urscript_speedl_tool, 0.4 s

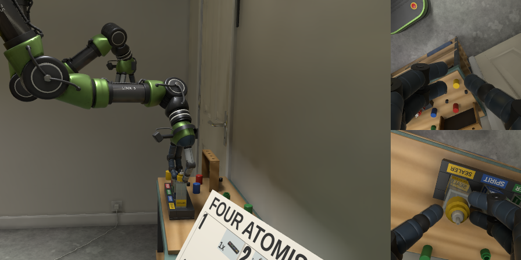R -31 295 995, 0 100 0, -50 0 86, 26, tips 0 -22 145, 12 21 146, -12 22 146. L -262 110 1406, 0 100 0, 44 0 90, 17, tips 0 18 145, 12 -17 147, -12 -16 146. Base. Camera 1251, 0 16 99, 100 -3 0

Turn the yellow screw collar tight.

speedl(in_tool([-0.001, 0.001, 0.000, 0.00, 0.00, -1.80]), a=5) # right
rq_move(201) # right
set_thumb([0.000, 0.000, 0.000]) # right
set_index([0.000, 0.000, 0.000]) # right
set_middle([0.000, 0.000, 0.000]) # right
speedl(in_tool([0.000, 0.000, 0.000, 0.00, 0.00, 0.00]), a=5) # left
rq_move(220) # left
set_thumb([0.000, 0.000, 0.000]) # left
set_index([0.000, 0.000, 0.000]) # left
set_middle([0.000, 0.000, 0.000]) # left
set_base([0.000, 0.000, 0.000])
